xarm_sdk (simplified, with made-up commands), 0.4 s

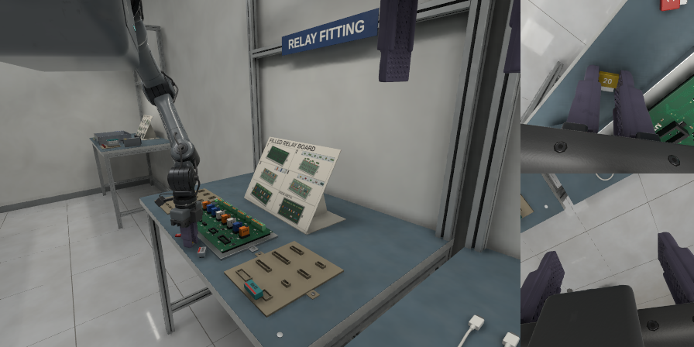R 329 -360 462, 0 0 -100, 0 -100 0, 94. L 152 284 7, 1 0 -100, 70 71 1, 18. Base. Camera 115 -525 443, 31 91 -28, 94 -34 -4
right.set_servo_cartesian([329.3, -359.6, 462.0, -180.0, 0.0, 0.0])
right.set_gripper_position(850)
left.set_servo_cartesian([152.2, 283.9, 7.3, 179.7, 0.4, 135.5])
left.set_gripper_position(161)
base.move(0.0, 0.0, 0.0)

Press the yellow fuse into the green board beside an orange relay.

left.set_servo_cartesian([151.9, 283.9, 7.4, 179.7, 0.4, 135.8])
left.set_gripper_position(297)
base.move(0.1, -0.1, 0.0)
